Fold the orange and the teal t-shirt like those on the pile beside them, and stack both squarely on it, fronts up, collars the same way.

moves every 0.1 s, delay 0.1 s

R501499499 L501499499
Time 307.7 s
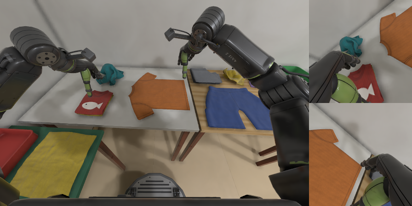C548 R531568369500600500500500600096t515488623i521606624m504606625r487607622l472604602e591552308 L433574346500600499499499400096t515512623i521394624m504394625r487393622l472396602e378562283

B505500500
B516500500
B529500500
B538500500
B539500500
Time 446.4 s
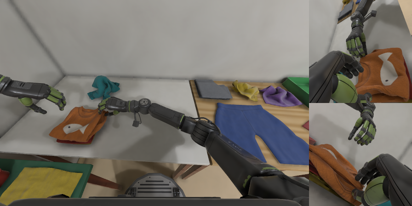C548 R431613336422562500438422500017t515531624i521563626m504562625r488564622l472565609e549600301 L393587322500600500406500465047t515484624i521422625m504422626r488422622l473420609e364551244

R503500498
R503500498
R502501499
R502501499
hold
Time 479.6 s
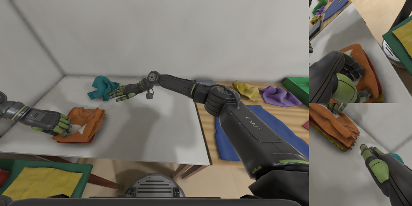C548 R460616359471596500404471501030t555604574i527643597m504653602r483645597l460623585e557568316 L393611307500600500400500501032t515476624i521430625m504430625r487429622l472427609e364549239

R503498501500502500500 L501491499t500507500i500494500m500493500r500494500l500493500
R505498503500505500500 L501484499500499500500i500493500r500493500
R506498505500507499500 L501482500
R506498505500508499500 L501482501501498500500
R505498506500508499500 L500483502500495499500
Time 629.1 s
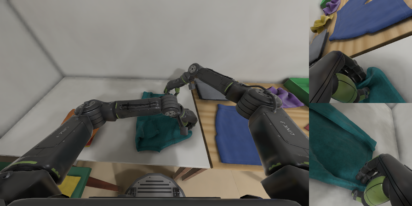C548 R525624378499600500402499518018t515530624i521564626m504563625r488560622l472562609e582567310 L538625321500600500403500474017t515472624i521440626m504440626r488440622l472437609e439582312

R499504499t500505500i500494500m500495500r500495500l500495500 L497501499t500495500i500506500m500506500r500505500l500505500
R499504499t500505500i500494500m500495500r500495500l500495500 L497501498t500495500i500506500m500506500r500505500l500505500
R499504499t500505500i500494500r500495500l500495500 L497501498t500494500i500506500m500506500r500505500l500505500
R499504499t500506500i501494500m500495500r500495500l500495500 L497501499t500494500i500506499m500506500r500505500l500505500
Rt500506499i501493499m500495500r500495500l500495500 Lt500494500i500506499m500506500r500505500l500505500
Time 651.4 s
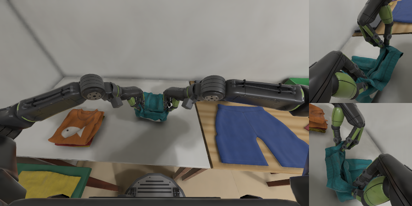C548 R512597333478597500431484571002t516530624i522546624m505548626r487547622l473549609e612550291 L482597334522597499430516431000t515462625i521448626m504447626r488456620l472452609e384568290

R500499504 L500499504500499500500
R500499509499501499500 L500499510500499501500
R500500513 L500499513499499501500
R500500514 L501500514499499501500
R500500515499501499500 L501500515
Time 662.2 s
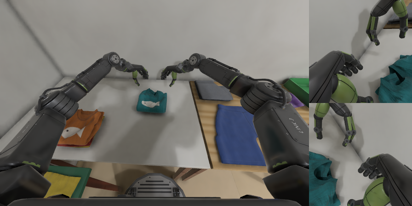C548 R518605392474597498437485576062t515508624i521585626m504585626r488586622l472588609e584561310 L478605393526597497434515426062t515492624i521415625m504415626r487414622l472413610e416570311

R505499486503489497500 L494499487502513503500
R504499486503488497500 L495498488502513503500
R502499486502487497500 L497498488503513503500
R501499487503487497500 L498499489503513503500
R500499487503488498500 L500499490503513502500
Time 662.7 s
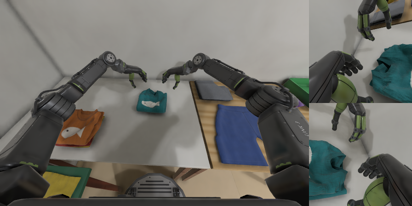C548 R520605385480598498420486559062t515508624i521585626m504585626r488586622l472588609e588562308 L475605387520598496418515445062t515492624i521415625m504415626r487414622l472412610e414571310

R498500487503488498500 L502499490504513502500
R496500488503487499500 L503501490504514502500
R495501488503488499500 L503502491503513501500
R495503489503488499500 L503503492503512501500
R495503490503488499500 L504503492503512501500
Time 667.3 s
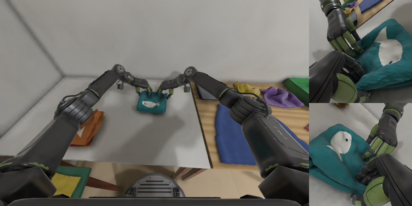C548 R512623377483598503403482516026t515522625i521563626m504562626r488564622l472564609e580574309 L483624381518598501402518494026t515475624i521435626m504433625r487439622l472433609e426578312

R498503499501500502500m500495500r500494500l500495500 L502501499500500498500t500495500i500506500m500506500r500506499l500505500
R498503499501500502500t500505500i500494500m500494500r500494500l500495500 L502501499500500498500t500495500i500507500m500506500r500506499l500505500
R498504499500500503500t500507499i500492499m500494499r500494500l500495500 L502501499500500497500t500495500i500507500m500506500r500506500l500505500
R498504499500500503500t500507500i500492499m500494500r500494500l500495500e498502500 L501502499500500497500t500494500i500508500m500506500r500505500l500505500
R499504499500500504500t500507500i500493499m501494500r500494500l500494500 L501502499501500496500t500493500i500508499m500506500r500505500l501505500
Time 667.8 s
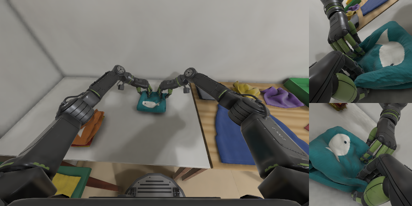C548 R510623377478597504404478515012t515528625i521555626m503554626r488555622l472557609e579576309 L485624381522597501403522494012t515469625i521443626m504442626r487448622l472441609e427579312

R500504499500500504500t500507500i500493498m501494500r500494500l500494500 L501502499501500496500t500493500i500509498m500506500l501505500
R500505498500500503500t500511497i499493497m501496498 L500503499500500497500t500491499m500507499l500505500
Rt502525491i498485494m501492495 Lt501496499i499504499m500507499l500505500
Rt504537483i497480490m501489493 Lt501486496i499508497m500505497l500504500
Rt505539481i497477489m501487493 Lt503472490i498515494m501508496
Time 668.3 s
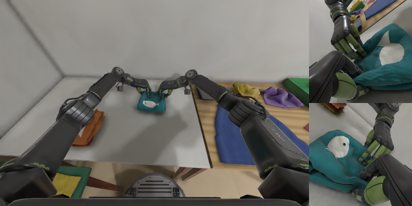C548 R510624378472596505405472515004t515532625i521551626m504551626r488548622l472549609e580577308 L485624381528596502404528494004t514467626i522448626m504448627r487452622l472449609e427580312

Lt505460482i497521490m501511493
Lt505457479i496522489m501512493
Rt505539481m503488494 Lt505458479
hold
Rm502487494 Li496524488
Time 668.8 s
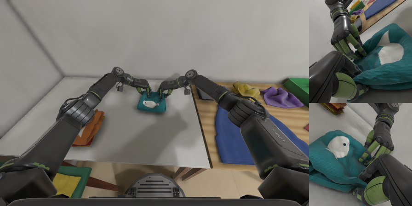C548 R510624378472596505405471515003t515533625i522550626m503550626r488547622l472549609e580577308 L485624381528596502404528494002t514465625i522448626m501449626r487453622l472451609e427580312

hold
hold
hold
hold
R501502499500500500500 L500500499500500500500
R500500499500500501500 L500498499500500499500
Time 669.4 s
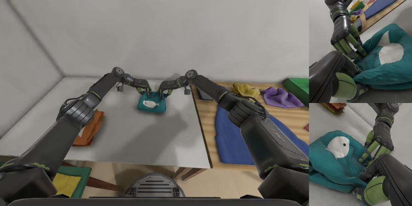C548 R510624378472596505405471515003t515532625i522550626m504550626r488547622l472549609e580577308 L485625381528596502404528494002t514465625i522448626m501448626r487453622l472451609e427580312

R500499499 L500497499
R500497498t505540481 L500495499
R500494498 L500492498
R500491497 L499489497
R500488497 L499488497
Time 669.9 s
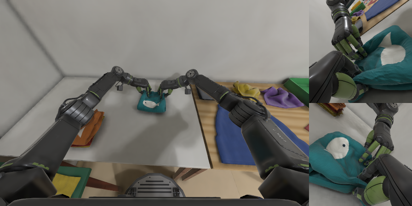C548 R509622377471596505406470515003t515533625i522550626m504550626r488547622l472549609e581577307 L486623380529596502405529494001t514465625i522448626m501449626r487453622l472451609e426580311

R499486496m501486493 L499487496
R499486496 L500486495
R499486495 L499485495
R499486495 L499486495
R500487495 L499487495500500499500
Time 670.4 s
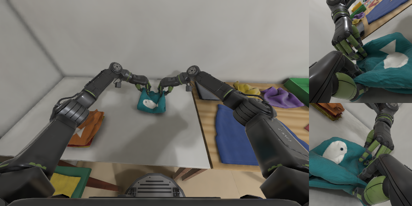C548 R509616375471596505406471515002t515533625i522550626m504550627r488547622l472549609e583574307 L485616379529596502405529494001t515465625i522448626m501449626r487453622l472451609e422579310

R500488495 L500488495
R500490495 L500491495
L500494496
R500498498
hold
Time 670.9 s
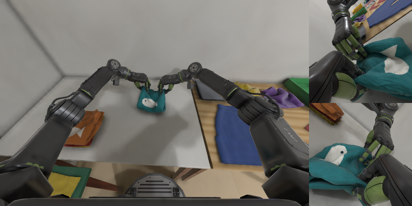C548 R509611373471596505406471515002t515533625i522550626m504550627r488547622l472549609e586572307 L485611377530595502405530494001t515465625i522448626m501449626r487453622l472451609e419578310

hold
R500499499
hold
L500499499
hold
R500496497 L499496497
R500490494 L499491494
R499486492500501501500e508493498 L498487492500501499500e492495499
R499485491e508492498 L498485490
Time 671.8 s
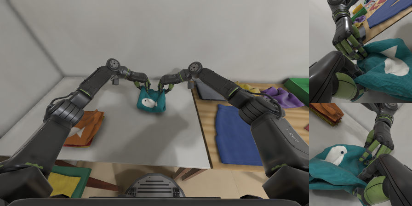C548 R509609372471596505406471515002t515533625i522550626m504550627r488547622l472549609e587572306 L485610376530595502405530494001t515465625i522448626m501449626r487453622l472451609e418578309

R499485491501501501500 L498484490500501499500
R498484490501501501500 L498484489
R498485489500501501500 L496484489500501499500
R497484488500501501500 L495484488500501499500
R497483487500501501500 L495484487500501499500
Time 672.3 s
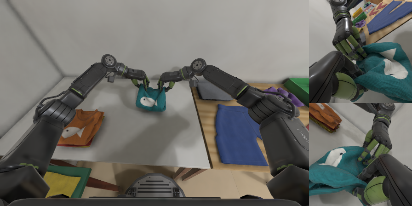C548 R508602368469595506407469517002t515533625i522550626m504550627r488547622l472549609e592568304 L483602371531595501405531496001t515465625i522448626m501449626r487453622l472451609e412576307

R497483487500501501500 L495483486
R496483486500501501500 L494483486500500499500
R494482485 L493483485
R492482484500500501500 L491483484500499498500
R491483484500500502500e505491498 L489483483
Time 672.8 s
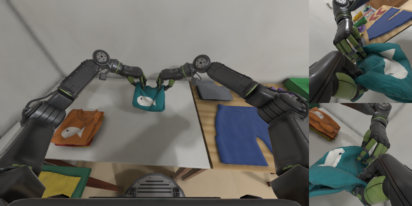C548 R506593360468594507407467519002t515533625i522550626m504550627r488547622l472549609e597565302 L480593364533594501406533496001t515465625i522448626m501449626r487453622l472451609e405575304

R490483483 L488483483500499499500
R489483483500500501500 L488483483500499499500
R489485483 L487485483499499499500
R488485484500500501500 L486485484499499499500
R486484484 L485485484500499499500
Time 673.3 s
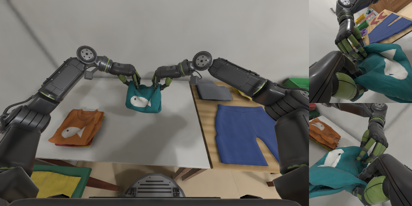C548 R500584352466594507408465519002t515533625i522550626m504550627r488547622l472549609e599560302 L474584355535594502407535494001t515465625i522448626m501449626r487453622l472451609e395574298

R484484484501500501500 L484485484500499499500
R483485484501500502500 L483485484500499498500e483493486
R482486484 L482486484
R481486485500500501500 L481487484500499499500
R481488485500500501500e492487506 L481488484
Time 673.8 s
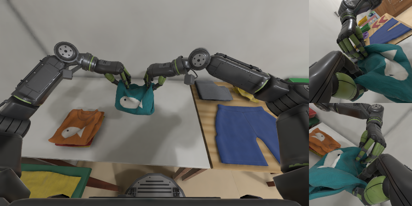C548 R491576344464593508409463519002t515533625i522550626m504550627r488547622l472549609e597556304 L465577347537593503408537492001t515465625i522448626m501448626r487453622l472451609e386571291

R482490485e493489506 L481489485500499499500
R482491485500500501500e490492506 L481491485
R482492486500500502500 L481492485500499499500
R482493486 L482494486
R482494487 L482494486
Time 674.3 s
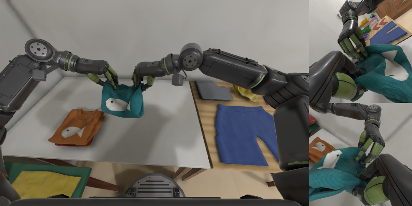C548 R481571336462592508410461519002t515533625i522550626m504550627r488547622l472549609e592550307 L454571339539592504409539490001t514464625i522448626m501448626r487453622l472451609e378568281

R482494487501500501500 L483494486
R483495487 L483495487500499500500
R484495487 L483495488
R484495488 L483496488500499499500
R484496489 L483496488
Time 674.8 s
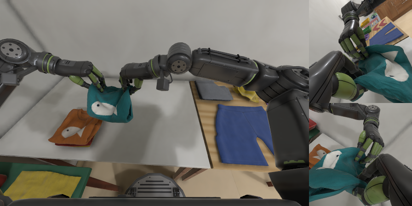C548 R471569330461592508410460519002t515533625i522550626m504551627r488547622l472549609e586546310 L444569332539592505409540489001t514464625i522448626m501448626r487453622l472451609e372566271

R484497489e486493505 L484497489
R485497489500500501500e486491504 L485497490
R486497490e487495504 L486497490499499500500
R487498491 L486497490
R487498492 L487498491
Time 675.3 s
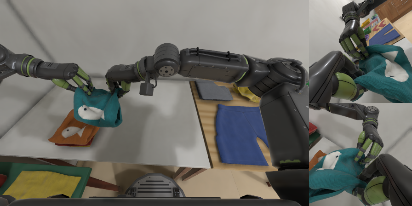C548 R462568324461592508410460519002t515533625i522550626m504551627r488547622l472549609e578543313 L434568327540591505409541488001t514464625i522448626m501448626r487453622l472451609e368562261

R488498492 L488499492
R491498494 L491499494500499500500
hold
hold
R502499499 L502499499
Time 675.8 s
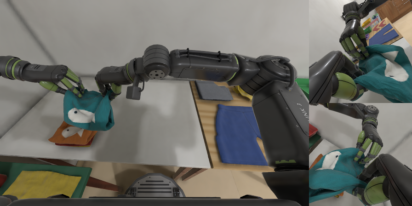C548 R456567321461592508410460519002t515533625i522550626m504551627r488547622l472549609e573542315 L429567324541591505410541487001t514464625i522448626m501448626r487453622l472451609e366559255

L501499499
hold
hold
L501499499501500500500
hold
hold
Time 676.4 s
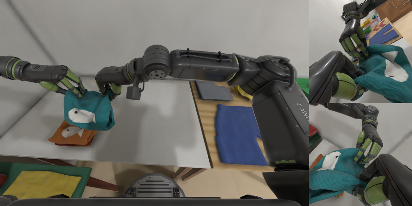C548 R456567321460591508411460519002t515533625i522550626m504551627r488547622l472549609e573542315 L429568324541591506410541487001t514464625i522448626m501448626r487453622l472451609e366559255

L501498499
hold
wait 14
R496499499 L496499499
R491499499 L491499499
R488500500 L487499500
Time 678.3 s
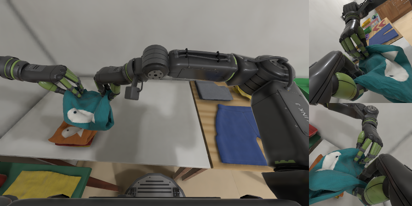C548 R454567321460591508411459519002t515533625i522550626m504551627r488547622l472549609e572542315 L427568324540591506410541487001t514464625i522448626m501448626r487453622l472451609e366559255

R487500500 L487499500
R486500500 L487500500
R486500500 L486501500
R485501500 L485501500500501500500
R484501500 L484501500
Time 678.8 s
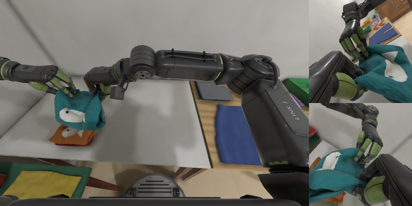C548 R446568322461592508410460519002t515533625i522550626m504551627r488547622l472549609e564542316 L419568325541591506410541487001t514464625i522448626m501448626r487453622l472451609e366558253

R484502500e482497501 L484502500
R484502500500501501500 L484502500e499496499
R484502499 L484502500
R484503499 L483502500
R483504500 L483505501
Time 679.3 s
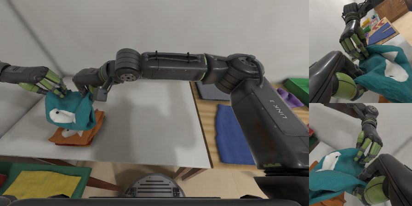C548 R437570322460591508411459520002t515533625i522550626m504551627r488547622l472549609e555542317 L410570325541591506410541488001t514464625i522448626m501448626r487453622l472451609e366556252

R482506500 L483506501500501501500
R482508500 L482508500
R483509500500501500500 L483509500
R485510500 L485511500
R488511499 L487512500
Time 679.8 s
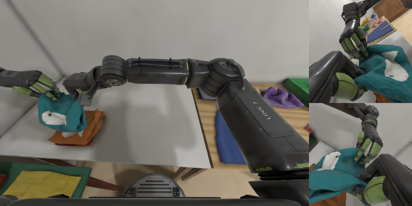C548 R427574323460591509411460520002t515533625i522550626m504551627r488547622l472549609e545545317 L400575326541591505409541488001t514464625i522448626m501448626r487453622l472451609e366557253

R492512499 L491511500
R495513500 L495511500
R497512500 L497512500500501500500
R498512500 L498513500
R499513500 L499513500
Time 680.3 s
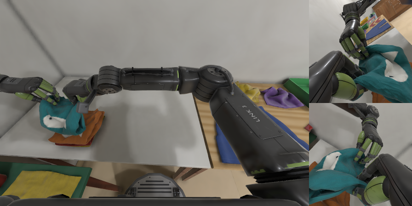C548 R422582324460591509411459520002t515533625i522550626m504551627r488547622l472549609e540549317 L395582327541591505409541489001t514464625i522448626m501448626r487453622l472451609e366559254

R500513499 L500512500
R500512499 L501511499
R501510499e497502500 L501510499
R501505499e498500500 L500505499e500499501
L501501499e500496501
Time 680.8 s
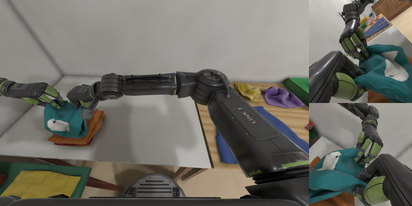C548 R422588324460591509411459520002t515533625i522550626m504551627r488547622l472549609e540552316 L395588327541591505409541489001t514464625i522448626m501448626r487453622l472451609e366560254

Le500497501
R502501499
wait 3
L501498499
L502497499
R502499499
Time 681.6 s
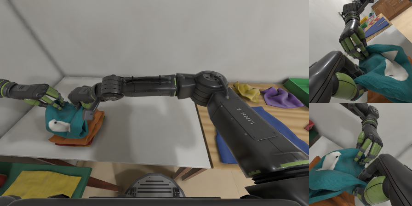C548 R422589324460591509411459520002t515533625i522550626m504551627r488547622l472549609e540554316 L395589327541591505409541489001t514464625i522448626m501448626r487453622l472451609e366560254

hold
hold
hold
R501499499500499500500 L501501497500499500500
R501500499500497500500 L501504495500498500500
R502502499501496500500 L501506494500498500500
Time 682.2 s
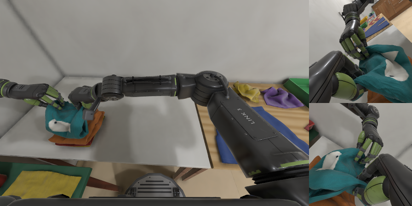C548 R422589324460591508411459520002t515533625i522550626m504551627r488547622l472549609e540554316 L395589327541591505409541489001t514464625i522448626m501448626r487453622l472451609e366560253

R502503499501496500500 L501506495500498500500
R502504499500495500500 L502507498
R501505500500495500500 L502507500
R501507501 L501509502500501501500
R501508500e498511499 L501509503
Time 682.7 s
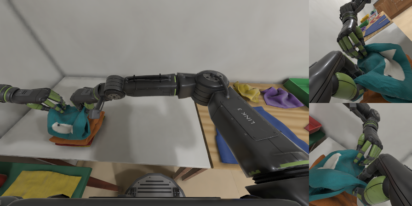C548 R422592324460591506409459512002t515533625i522550626m504551627r488547622l472549609e540554317 L395594325541591506410541486001t514464625i522448626m501448626r487453622l472451609e366558250

R501510501500501500500e499518498 L501509504
R502511503500502499500e497515498 L501509505500501500500e503512508
R502512504500502499500e496509499 L501509506500501501500
R501512504500502500500 L501509505
R500510504500502499500 L501507505500501501500
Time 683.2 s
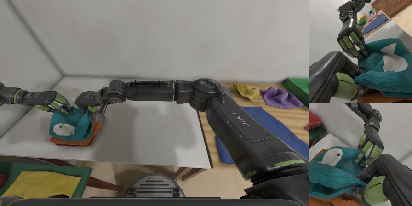C548 R422598326461592506409460514002t515533625i522550626m504551627r488547622l472549609e540560316 L395600328540592505409540488001t514464625i522448626m501448626r487453622l472451609e367563254

R501509504500502499500 L502507504500501501500
R501508504500502499500 L502506505500501502500
R501507504500502499500 L501505505
R501506503500501499500 L501505504
R501505503500501499500e496507498 L501504503500500501500
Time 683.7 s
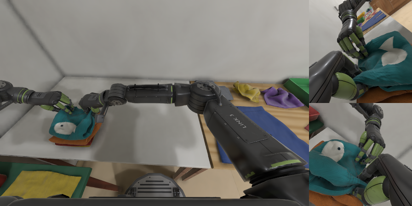C548 R422603329463592507409462517002t515533625i522550626m504551627r488547622l472549609e539563315 L395604332538593504408538489001t514464625i522448626m501448626r487453622l472451609e368567258

R501503501
hold
hold
hold
hold
hold
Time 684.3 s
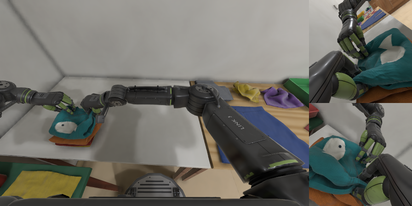C548 R422605330464593507409463518002t515533625i522550626m504551627r488547622l472549609e538565315 L395606333537593504408537489001t514464625i522448626m501448626r487453622l472451609e369568260

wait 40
R502498499499500498500t505537482i497480490m501488493r500501500l500501500 L500498499500500502500t505462482i496522490m504510495r500499500l500499500
R503497499499500495500t502521492i499495497m500501497r499511501l498510501 L499498499500500504500t503480492i498505498m503499498r500491501l498493501
R503497499499500495500t500497499i500517502m500515500r499521501l499522501 L498497499500500505500t501505498i499486500m501483500r499476501l498477501
R503498499499500495500t500483500i500527501m499521499r500523500l500524500 L498497499499500506500t500519499i500476499m500480499r498470501l499474500
R503498499499500495500t500477500i499522499m500524498r501521499 L499498499499500506500t500524500i499477498m500482499r501479500
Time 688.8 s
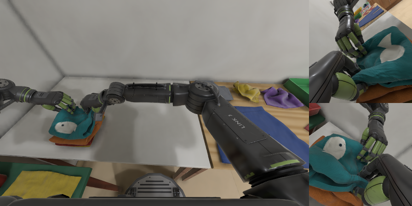C548 R423605330469595506407469519009t515535623i522558627m504559626r487561623l470563611e537563315 L394605333531595504406531489008t515463624i521441627m504439626r486438623l470438611e369567259

R503497499499500495500t500482501i499515498m500516499r501512499l501509499 L499498499500500506500m501487499r501491499l501490499
R503498498499500494500t500494500i499505499m500507500l501507499 L499498499500500505500t500507500i499495499m500493500r502498499l502494499
R503498499499500495500m500501500 L499498499499500505500t500501500
R504498499499500495500t500502500m500499500 L499498499499500506500t500498500i500501500
R504498499499500495500i500499500 L500498499499500505500
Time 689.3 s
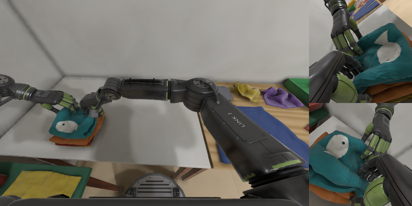C548 R425605330479598504404479519048t515515624i521578626m504578625r488577622l472579609e535559315 L393605333521598502403521489047t515485624i521422625m504423625r488423622l472421609e369566260

R503498499500500495500 L499498499500500505500
R503499499499500495500 L498499499500500506500
R503499499499500495500 L499499499499500506500
R503499499499500495500 L499499499499500505500
R503499499499500495500 L499499499500500505500
